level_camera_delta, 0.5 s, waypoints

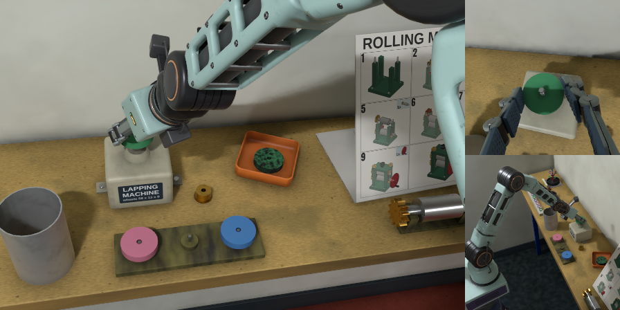R -112 554 602, -36 77 53, 82 0 57, 56. Base. Camera 697, 5 71 71, 100 -8 0

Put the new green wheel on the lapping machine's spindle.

R499505501497500498490 B500500500
